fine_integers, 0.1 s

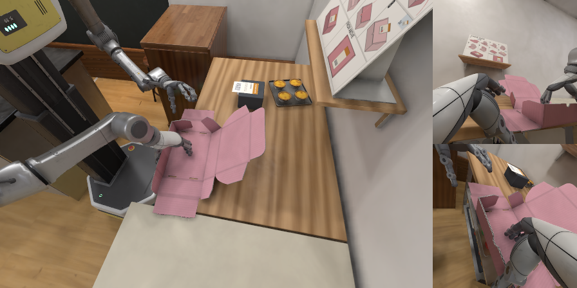R 518 -96 848, -10 -12 -99, 70 70 -16, 103, tips 9 -7 133, 25 112 135, 6 113 135, -11 113 131. L 465 147 871, 52 -72 -46, -77 -15 -62, 104, tips 9 10 133, 25 -111 135, 6 -113 135, -12 -114 131. Base. Camera 812 -436 1478, -18 55 -81, 96 27 -3
51799,-9617,84807,-11731,-28536,2300,10318,928,-678,13308,2475,11238,13465,650,11281,13540,-1133,11346,13096,46487,14665,87075,16928,-19852,15839,10370,869,1049,13288,2469,-11073,13540,637,-11299,13535,-1152,-11360,13108,0,0,0

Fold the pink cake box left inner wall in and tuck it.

51587,-9849,83738,-11585,-28235,2940,10370,934,-570,13357,2475,11246,13459,647,12111,13594,-1139,11333,13092,47036,14581,85737,16787,-19803,15874,10370,906,1063,13247,2465,-11305,13473,638,-11309,13534,-1147,-11389,13094,-2,1,0
